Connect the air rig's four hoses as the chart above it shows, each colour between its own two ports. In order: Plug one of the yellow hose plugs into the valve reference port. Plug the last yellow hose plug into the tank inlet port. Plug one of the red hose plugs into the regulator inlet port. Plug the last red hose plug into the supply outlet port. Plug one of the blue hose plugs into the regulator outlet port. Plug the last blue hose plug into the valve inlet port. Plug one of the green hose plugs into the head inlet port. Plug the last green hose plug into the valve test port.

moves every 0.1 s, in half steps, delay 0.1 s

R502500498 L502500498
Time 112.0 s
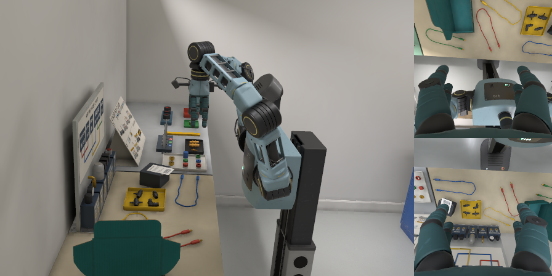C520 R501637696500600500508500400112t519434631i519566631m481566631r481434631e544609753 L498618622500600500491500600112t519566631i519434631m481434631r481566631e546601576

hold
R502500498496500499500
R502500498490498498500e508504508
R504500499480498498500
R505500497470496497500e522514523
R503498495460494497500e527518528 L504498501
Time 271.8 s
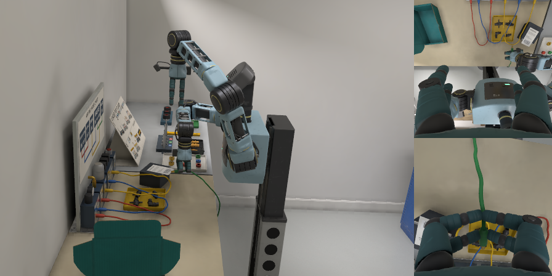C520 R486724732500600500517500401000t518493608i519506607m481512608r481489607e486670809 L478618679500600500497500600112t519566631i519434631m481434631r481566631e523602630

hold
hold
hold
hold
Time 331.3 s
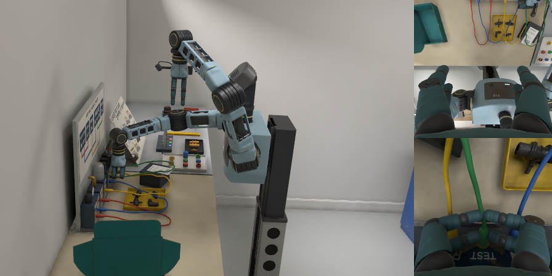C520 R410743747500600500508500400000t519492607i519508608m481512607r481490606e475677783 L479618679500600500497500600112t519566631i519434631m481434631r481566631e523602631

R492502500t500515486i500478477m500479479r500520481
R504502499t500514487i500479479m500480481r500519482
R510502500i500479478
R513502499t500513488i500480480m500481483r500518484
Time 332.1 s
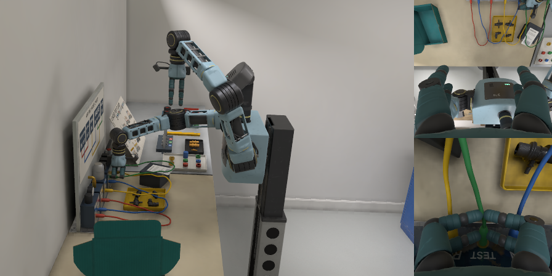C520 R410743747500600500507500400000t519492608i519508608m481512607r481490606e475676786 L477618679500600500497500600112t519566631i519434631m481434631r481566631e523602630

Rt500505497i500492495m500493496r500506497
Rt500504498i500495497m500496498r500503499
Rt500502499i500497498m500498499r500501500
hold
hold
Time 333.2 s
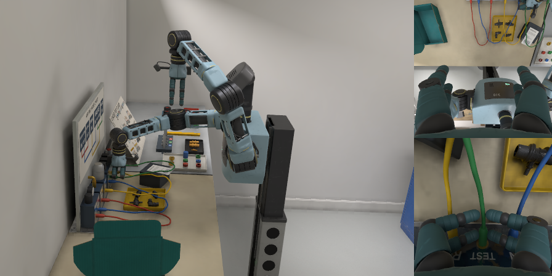C520 R410743747500600500508500400010t519487609i519513609m481515608r481485608e475676786 L478618679500600500497500600112t519566631i519434631m481434631r481566631e523602630

Ri500504500r500497501
hold
hold
hold
hold
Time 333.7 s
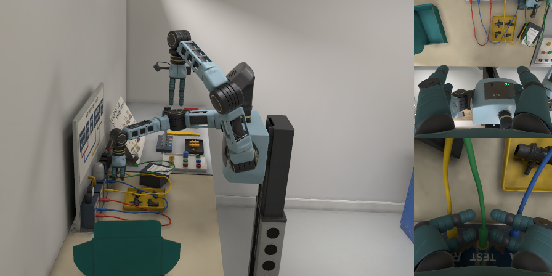C520 R410743747501600500508500400020t519482609i519518609m481519609r481481609e475677786 L478618679500600500497500600112t519566631i519434631m481434631r481566631e523602631

hold
R504498501
hold
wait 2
R506482501
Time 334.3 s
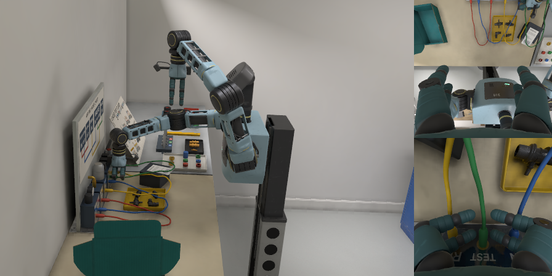C520 R410743747501600500508500400020t519482609i519518609m481519609r481481609e475677786 L478618679500600500497500600112t519566631i519434631m481434631r481566631e523602630

R514464501
R531442501e505470532
R549426501
R571412503
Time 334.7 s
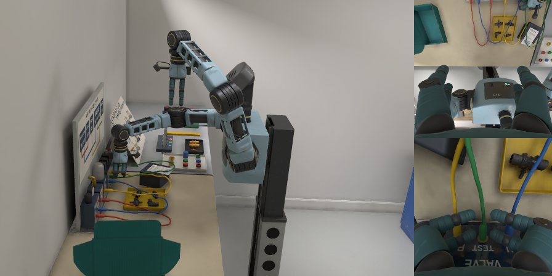C520 R413737747500600500508500400020t519482609i519518609m481519609r481481609e476674789 L477618679500600500497500600112t519566631i519434631m481434631r481566631e523602630

R589404503t500497500i500503500m500503500r500497500
R600398503
R604398502r500498500
R600402503e532460550
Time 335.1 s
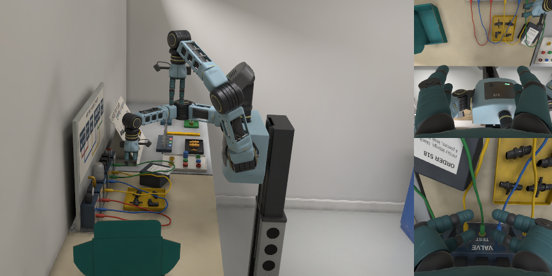C520 R427722748499600500508500400025t519479609i519521609m481521609r481479609e481668800 L478618679500600500497500600112t519566631i519434631m481434631r481566631e523602630

R594410502
R582422502
R569434501
R555446502
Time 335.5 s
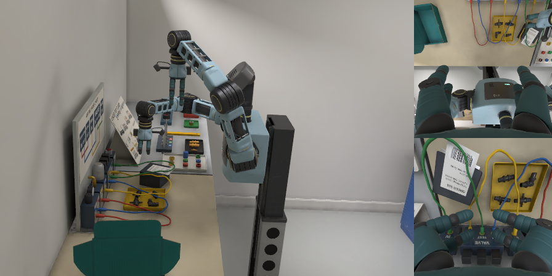C520 R441707748499600500508500400026t519479609i519521609m481522609r481479609e486662809 L478618679500600500497500600112t519566631i519434631m481434631r481566631e523602630

R543458501
R527474500
hold
hold
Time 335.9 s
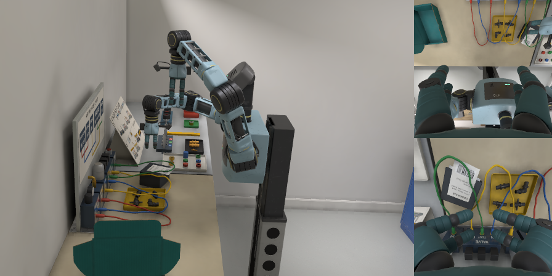C520 R447701748500600500507500400026t519479609i519521609m481522609r481479609e489660811 L478618679500600500497500600112t519566631i519434631m481434631r481566631e523602630

hold
hold
hold
hold
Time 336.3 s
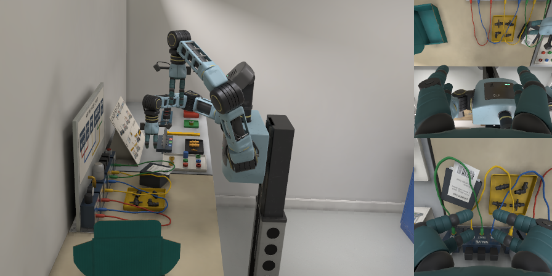C520 R447701748500600500508500400026t519479609i519521609m481522609r481479609e489660811 L478618679500600500497500600112t519566631i519434631m481434631r481566631e523602630

hold
hold
hold
hold
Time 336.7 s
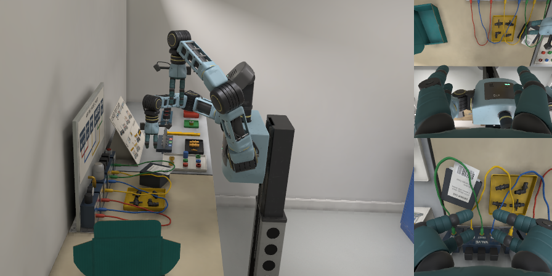C520 R447701748501600500508500400026t519479609i519521609m481522609r481479609e488660811 L478618679500600500497500600112t519566631i519434631m481434631r481566631e523602630

done
